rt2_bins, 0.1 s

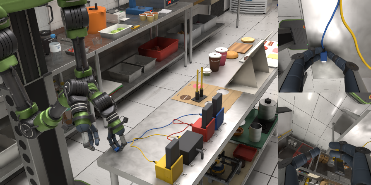R 539 -219 220, 31 0 -95, -55 82 -18, 20, tips 0 -19 129, 12 18 131, -12 18 131. L 434 34 17, 1 0 -100, 99 -13 1, 13, tips 0 15 146, 12 -14 147, -12 -17 147. Base. Camera 1276 -904 965, -53 71 -47, 82 56 -7

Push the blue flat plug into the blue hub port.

0 128 128 128 128 128 128 214 128 128 128 128 128 128 128 128 128 128 128 128 128 128 128 255 128 125 127 128 130 127 128 131 127 128 128 128
